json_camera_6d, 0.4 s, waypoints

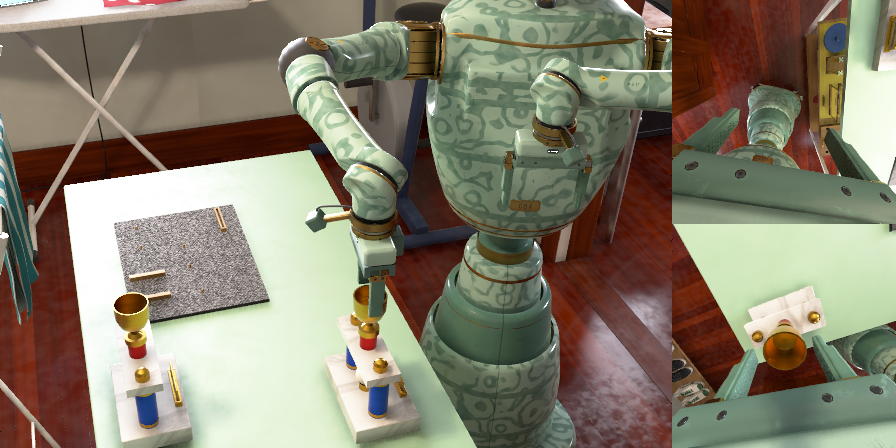R 52 106 1417, -2 82 57, -18 -57 80, 71. L 350 -44 1556, -1 82 58, -100 -4 3, 110. Base. Camera 1139, 1 -82 -58
{"right": {"position": [0.052, 0.106, 1.417], "rotation": [-0.984, 0.090, -0.156, -0.180, -0.566, 0.804], "gripper": 0.071}, "left": {"position": [0.350, -0.044, 1.556], "rotation": [-0.049, 0.576, -0.816, -0.999, -0.039, 0.032], "gripper": 0.110}, "base": [0.000, 0.000, 0.000]}

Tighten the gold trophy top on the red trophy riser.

{"right": {"position": [0.100, 0.044, 1.391], "rotation": [-0.914, 0.224, -0.338, -0.405, -0.533, 0.742], "gripper": 0.071}, "left": {"position": [0.350, -0.044, 1.556], "rotation": [-0.049, 0.575, -0.817, -0.999, -0.040, 0.031], "gripper": 0.110}, "base": [0.000, 0.000, 0.000]}
